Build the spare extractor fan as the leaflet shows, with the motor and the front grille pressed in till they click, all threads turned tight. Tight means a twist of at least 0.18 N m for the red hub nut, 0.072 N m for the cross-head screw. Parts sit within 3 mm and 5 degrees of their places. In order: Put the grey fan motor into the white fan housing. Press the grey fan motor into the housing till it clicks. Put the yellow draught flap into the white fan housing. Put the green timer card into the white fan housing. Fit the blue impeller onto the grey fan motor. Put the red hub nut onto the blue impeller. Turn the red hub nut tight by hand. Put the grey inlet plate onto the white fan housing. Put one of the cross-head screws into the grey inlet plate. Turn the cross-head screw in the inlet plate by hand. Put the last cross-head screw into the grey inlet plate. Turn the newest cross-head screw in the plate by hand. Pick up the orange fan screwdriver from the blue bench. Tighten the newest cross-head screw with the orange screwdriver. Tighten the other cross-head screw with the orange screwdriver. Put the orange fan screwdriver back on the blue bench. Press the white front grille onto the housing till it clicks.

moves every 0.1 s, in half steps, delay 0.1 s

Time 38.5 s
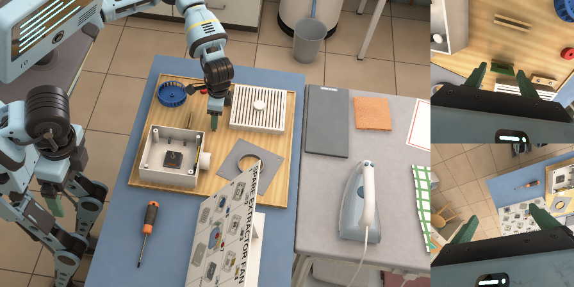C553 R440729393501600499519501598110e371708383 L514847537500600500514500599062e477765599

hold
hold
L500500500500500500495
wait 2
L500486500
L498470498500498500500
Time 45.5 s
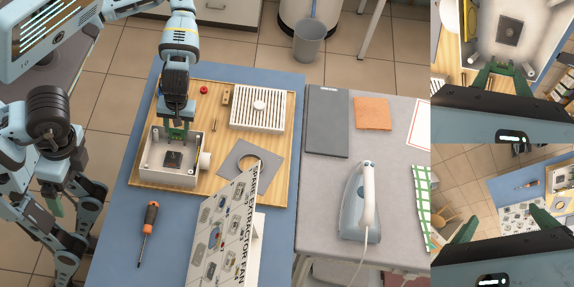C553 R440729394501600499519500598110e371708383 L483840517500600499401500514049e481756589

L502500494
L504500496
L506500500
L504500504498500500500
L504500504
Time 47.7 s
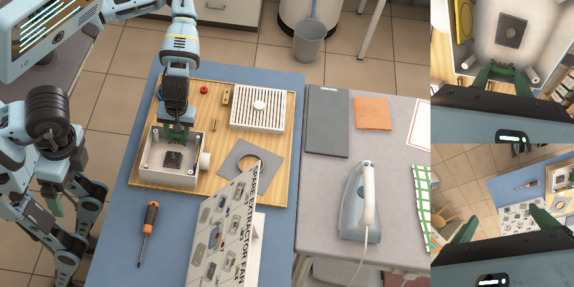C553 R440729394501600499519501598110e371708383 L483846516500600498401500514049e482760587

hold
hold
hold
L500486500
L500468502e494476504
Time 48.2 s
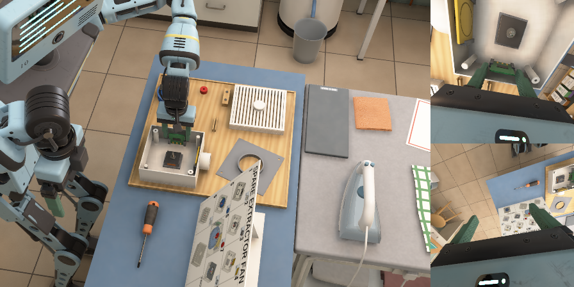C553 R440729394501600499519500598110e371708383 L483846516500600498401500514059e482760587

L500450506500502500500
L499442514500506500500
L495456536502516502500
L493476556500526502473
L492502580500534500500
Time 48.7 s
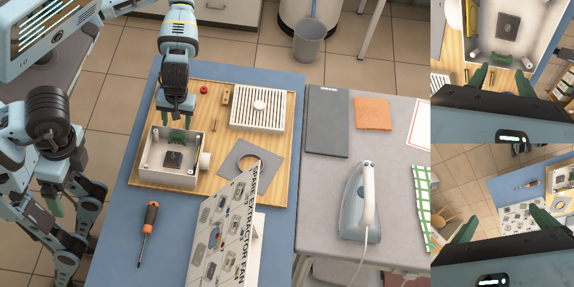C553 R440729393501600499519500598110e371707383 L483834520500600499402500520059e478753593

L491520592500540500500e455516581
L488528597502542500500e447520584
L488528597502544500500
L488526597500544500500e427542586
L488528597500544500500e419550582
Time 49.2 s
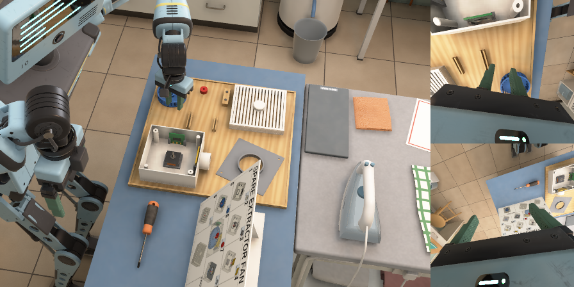C553 R440729393501600499519500598110e371708383 L480839544500600499416500554032e465758616

L489530587502540500500e422548570
L490528575502534500500e430542552
L494522554502524500500e449522536
L497516532502514500500
L501510514
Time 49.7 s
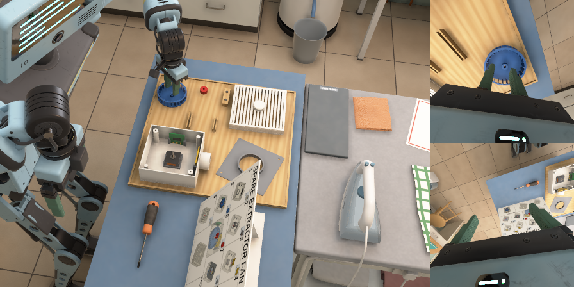C553 R440729394501600499519500598110e371708383 L477846566499600500438500578032e445769632

L500504504500502500500
hold
hold
hold
L502518498
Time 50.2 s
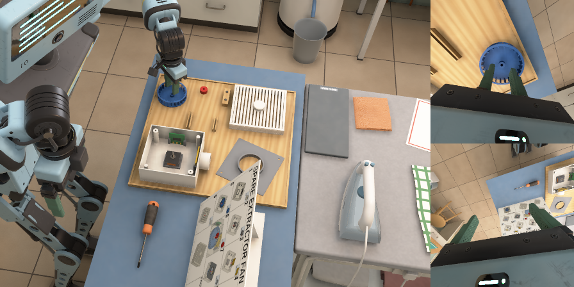C553 R440729394501600499519500598110e371708383 L477847568499600500440500580032e444770633

L500534498500498498500
L498538498
L500530500
L500516500
hold
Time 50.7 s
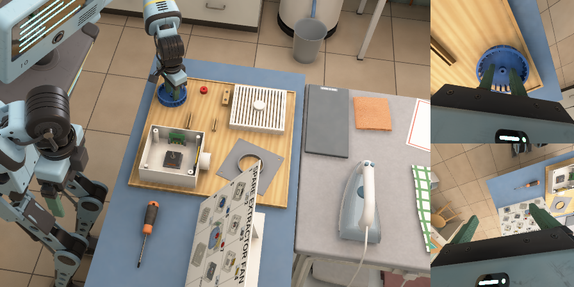C553 R440729394501600499519501598110e371708383 L477855567500600500439500580032e446771632

hold
L500500500500500500478
hold
hold
hold
hold
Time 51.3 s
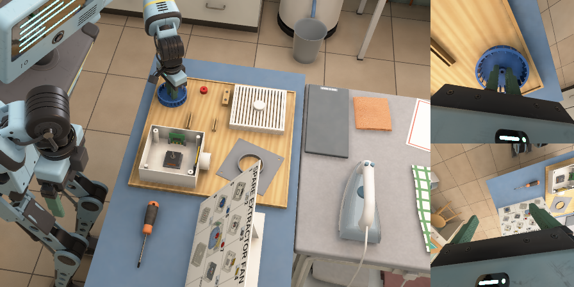C553 R440729394501600499519501598110e371708383 L477855567500600500439500580015e446771632

hold
L500488494500500500494
L501472486500500500504
L503456464
L505448440
L504448420
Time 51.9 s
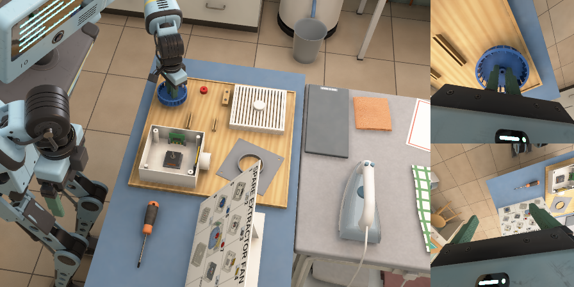C553 R440729394501600499519501598110e371708383 L477848562500600500439500580015e448770631

L506452406
L506456398
L506462396e578470410
L506476396e570474405
L507486392e565482395
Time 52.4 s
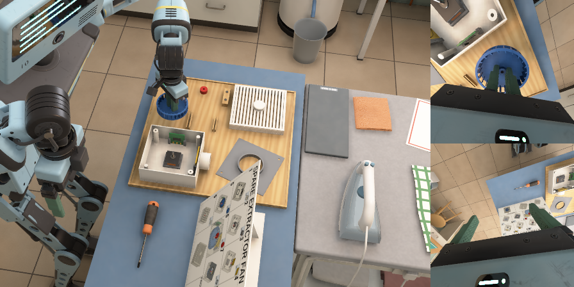C553 R440729394500600499519501598110e371708383 L479836536500600501439500580015e469762612

L507494390
L505502392
L507500394
L506504406
L504504430500500498500e518500431
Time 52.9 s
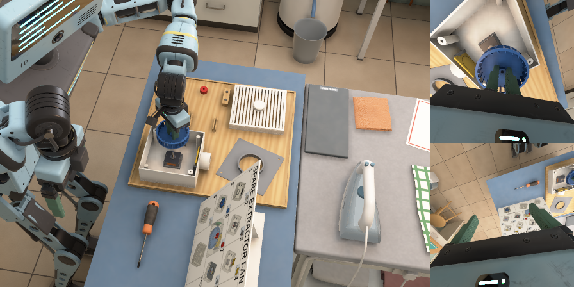C553 R440729393501600499519501598110e371707383 L481835507500600501439500580015e483761584

L503506460e508494454
L501502482e503500482
Le500502498
hold
hold
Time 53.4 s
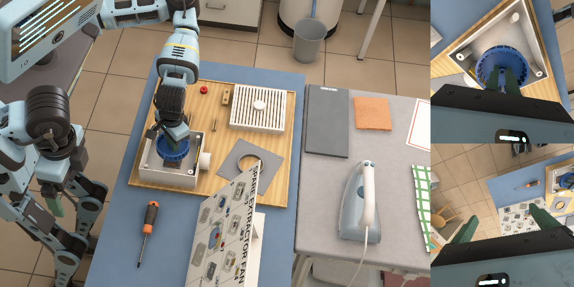C553 R440729394501600499519501598110e371708383 L481836499501600501439500580015e486761573

L500502500
hold
hold
L500516500
L498530500
L498532500
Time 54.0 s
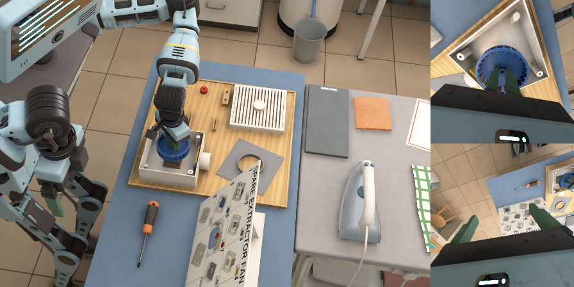C553 R440729394501600499519500598110e371707383 L481837499501600501439500580015e486762572

L500524500
L500512500
L500502500498500500500
L500500500
hold
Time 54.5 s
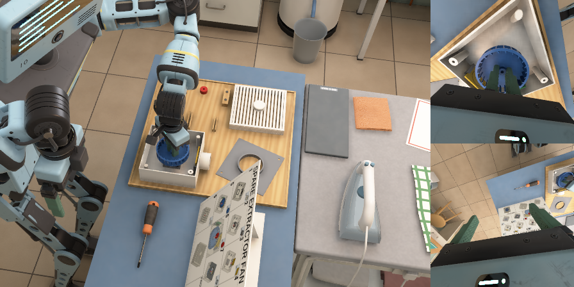C553 R440729394501600499519500598110e371707383 L481842499501600500439500580015e486765572

hold
L500510500
L500520500
L500526500
L500524500
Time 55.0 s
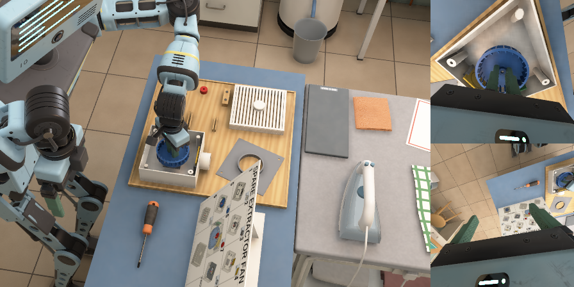C553 R440729394501600499519500598110e371707383 L481845499500600500439500580015e486766572

L500514500
hold
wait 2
L500502500
L500500500500500500512
hold
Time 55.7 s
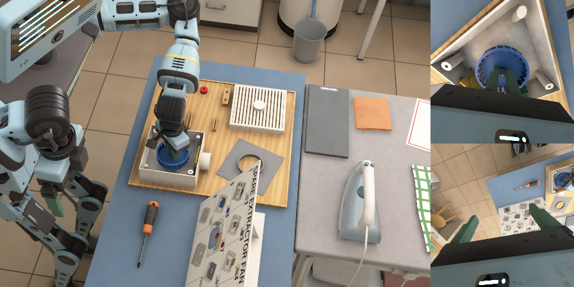C553 R440729394501600499519501598110e371707383 L481847499501600500439500580015e487768572

hold
hold
hold
hold
L500484500
L502466502
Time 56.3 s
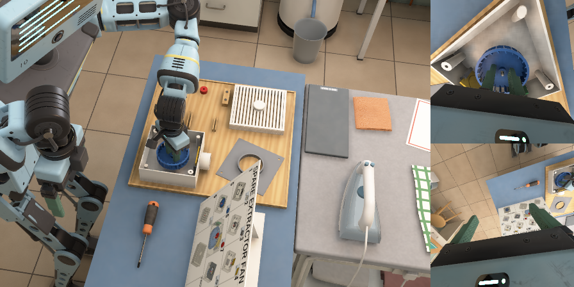C553 R440729394501600499519500598110e371707383 L481847499500600500439500580027e487768572

L502446504500496500500e497466512
L503436510500488500500e493456513
L510444529502468500500
L516462547500448500515
L521492568500426502500
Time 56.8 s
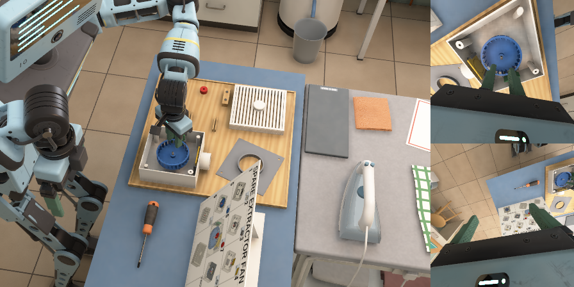C553 R440729393501600499519500598110e371707383 L483833503501600500427500568027e485759576

L528506581500412500500
L527516586502406500500e473506580
L525518586502404500500e470504574
L527518586500402500500e464508575
L529516587500402498500e460510573
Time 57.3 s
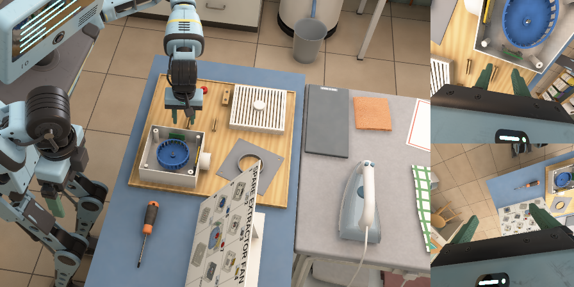C553 R440729393501600499519500598110e371708383 L489836525500600500400500491042e478760596

L527522586502404500500e461512565
L527526586502406500500
L527524586502404498500
L527524588502402498500
L527524586500404500500
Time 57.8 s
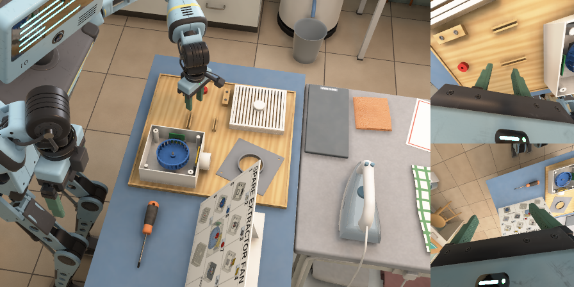C553 R440729393501600499519500598110e371708383 L497842549500600500446500416042e467764614

L527524584500406500500e461512539
L526522580502410500500e463508535
L524520574502416500500e470508526
L518516556500438500500
L511508535500460498500
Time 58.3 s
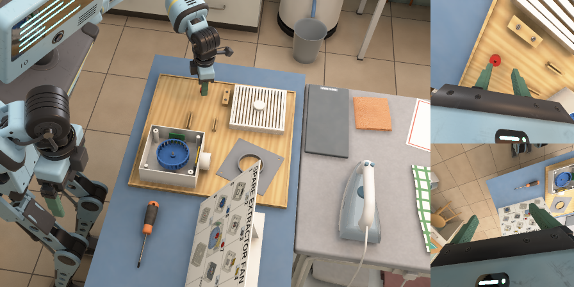C553 R440728394501600499519500598110e371708383 L503847571499600500525500403042e456768625

L505506516502480500500
hold
L500500500
hold
hold
hold
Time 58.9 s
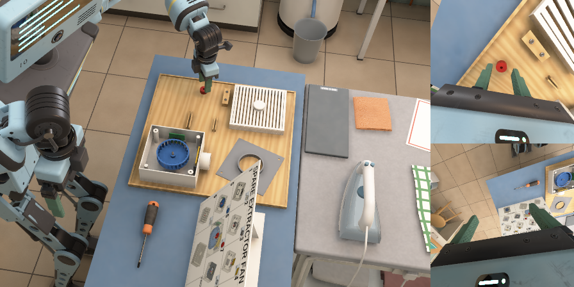C553 R440729394501600499519500598110e371707383 L504848574499600500538500407042e454769627

hold
L496516500500500498500
L492530499
L494534500
L498526500
L500516500
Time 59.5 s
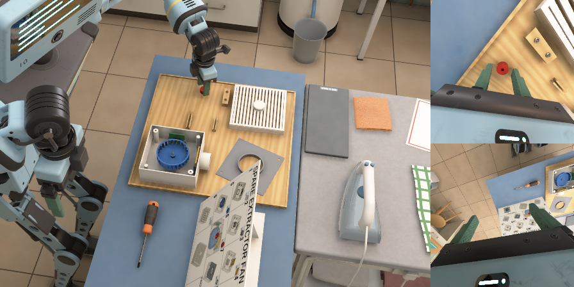C553 R440729394501600499519501598110e371707383 L503853574500600500537500407042e454770626

hold
hold
L502498500500500500475
hold
hold
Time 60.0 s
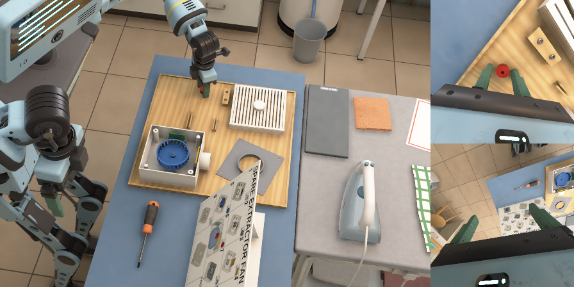C553 R440729394501600499519501598110e371707383 L503855574500600500537500407035e455771626

hold
hold
hold
L497490492500498500490
L493480481500496500500
L487470461500492500500
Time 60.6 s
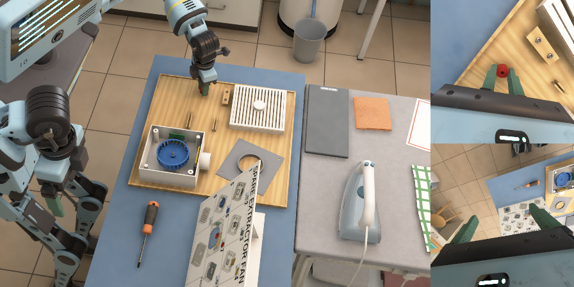C553 R440729394501600499519501598110e371707383 L503854573500600500538500408024e455771626

L481464438500486500500
L476462420500482500500e537480467
L473464408500478500500e546478458
L470466403500478500500e548482450
L470468403500478500500e549482446
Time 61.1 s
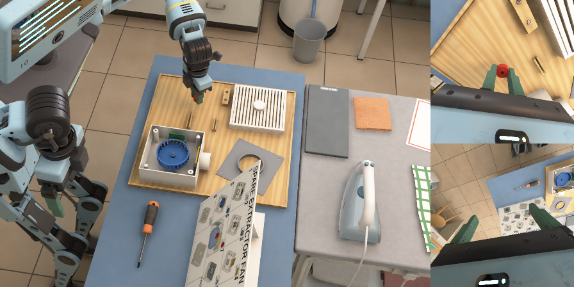C553 R440729393501600499519501598110e371708383 L497845553501600500552500415024e462767620

L470468403500476500500e549480438
L470470405500476502500e548484434
L472474403498478500500e546484424
L470484401498478500500e545490417
L470490399500476500500e541488413
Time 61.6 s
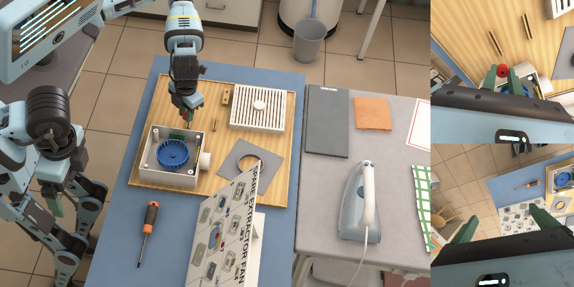C553 R440729393501600499519501598110e371708383 L489837527501600500569500428024e476762602

L470496401500476500500
L471502407500478500500
L473506418498480500500
L481504438498486500500
L489504463500492500500
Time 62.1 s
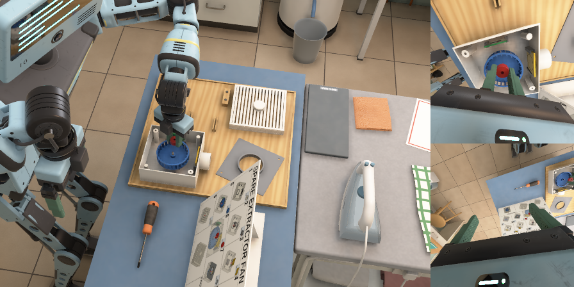C553 R440729393501600499519501598110e371707383 L482837502501600500582500443024e485761578

L495502484500496500500
hold
hold
L500500500
hold
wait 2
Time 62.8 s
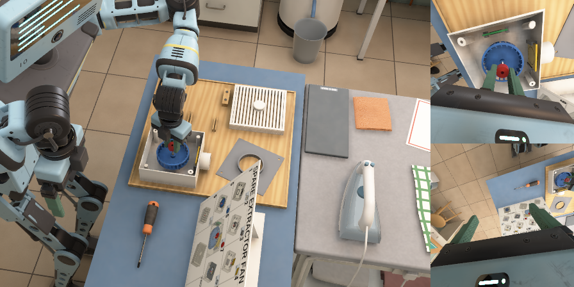C553 R440729393501600499519501598110e371707383 L481837499501600500584500445024e486762573

L502514500
L502528500
L500530500
L500520500e502504498
L500510502
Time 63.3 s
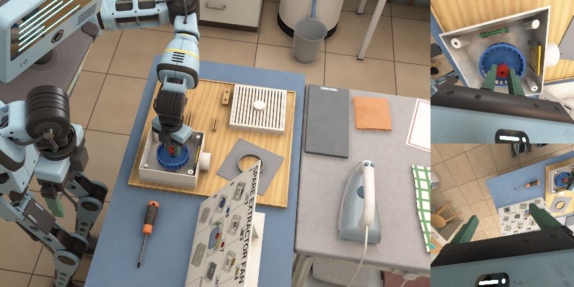C553 R440729393501600499519500598110e371707383 L481842499501600500584500445024e486765572

hold
hold
hold
L500504500500546500500
L500508500500594500500
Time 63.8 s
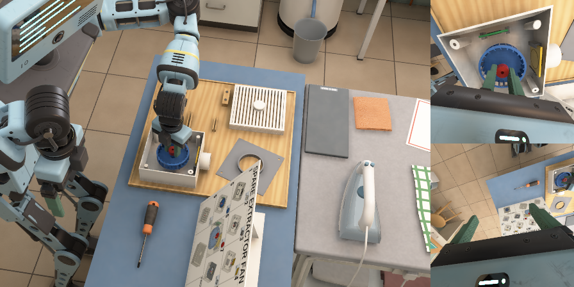C553 R440729394501600499519500598110e371708383 L481843499501600500582500442024e486765572

L500508500500614502500e500502500
L500508500498614502500e500498502
L500506500498614500500e500498500
L500504500500614500500
L500504500500614500500
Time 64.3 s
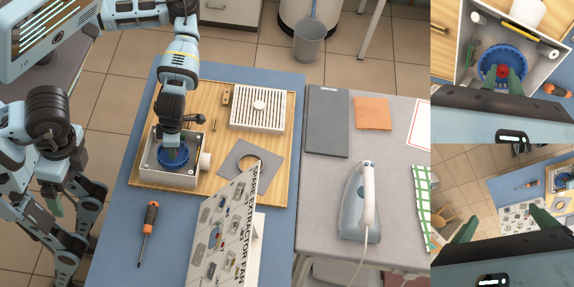C553 R440729394501600499519500598110e371708383 L481844499500600500491500400024e487765572

L500504498498616500500e500498502
L500504498498616500500
L500504498498614500500
L500504498498598502500
L498504498500568502500e500498498
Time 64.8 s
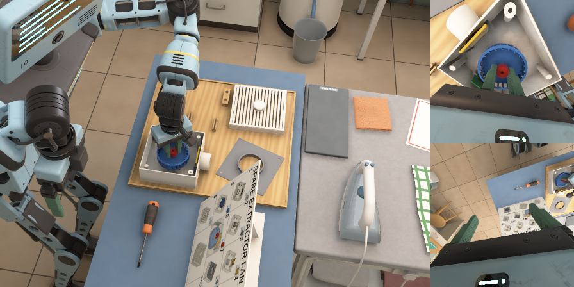C553 R440729394501600499519501598110e371708383 L481844499501600500409501459024e486765572

L498504498500546502500
L498504498498538502500
L498504498500538502500
L498504498500538502500
L498504498500550502500
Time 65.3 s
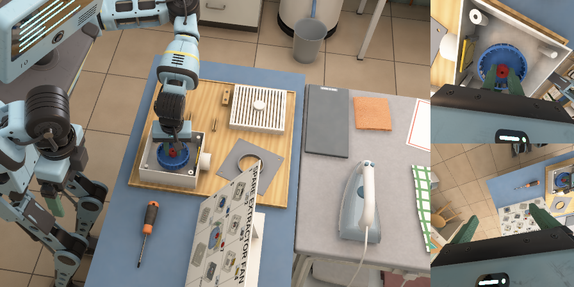C553 R440729394501600499519501598110e371708383 L481844499501600500400501501024e486764572

L498504500500580502500e500498498
L498504500500602502500
L498504500500612502500
L498504500500614502500e500500498
L496504500502614502500
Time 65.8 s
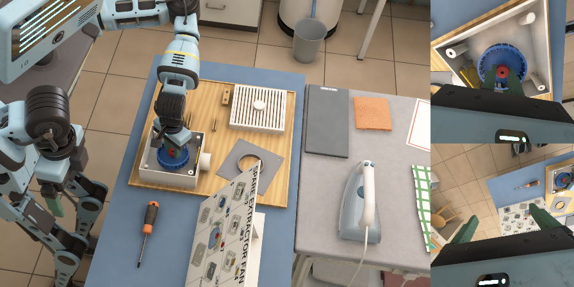C553 R440729394501600499519500598110e371708383 L482844499501600499434501575024e486764572

L496504500502614502500
L496504502502614502500e500500496
L498504502502614502500
L498504502502616500500
L498504502502614500500e500498496
